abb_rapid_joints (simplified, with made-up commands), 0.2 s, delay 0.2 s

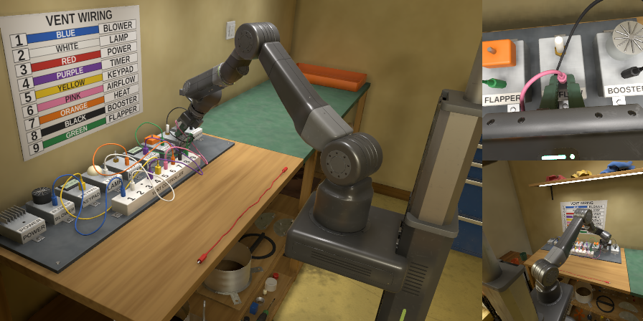R joints 22 64 55 23 30 -38, 765 -302 69, 57 -2 -82, -3 -100 0, 12. Torso joints 503. Base. Camera -54 988 695, 35 -83 -43, -90 -42 7
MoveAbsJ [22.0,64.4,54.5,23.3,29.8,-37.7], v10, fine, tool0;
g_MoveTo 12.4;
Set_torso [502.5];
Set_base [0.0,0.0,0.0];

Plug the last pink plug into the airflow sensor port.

MoveAbsJ [21.9,64.5,54.5,23.1,29.9,-37.5], v10, fine, tool0;
g_MoveTo 23.4;
